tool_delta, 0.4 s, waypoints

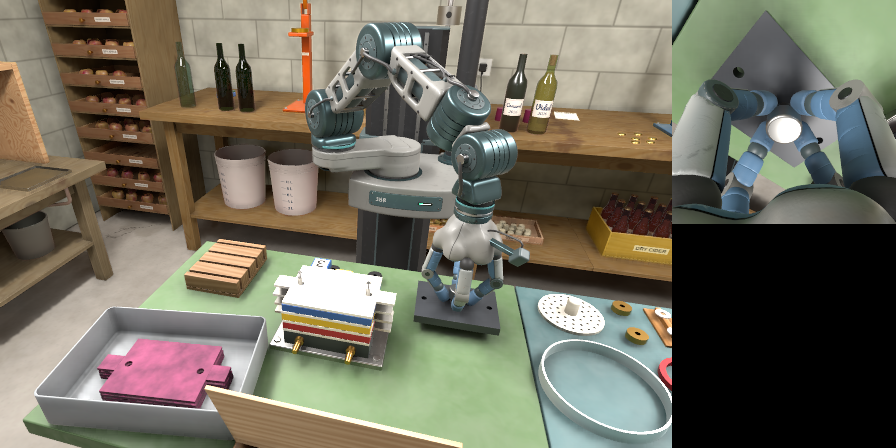R 221 459 584, 0 100 0, -97 0 24, 24, tips 0 -22 156, 22 0 157, 0 22 157, -22 0 157. Base. Camera 510, 0 48 88, 100 -1 0

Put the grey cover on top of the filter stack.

R506512380500500500485t500519490i473500484m500474484r528500483 B500500500
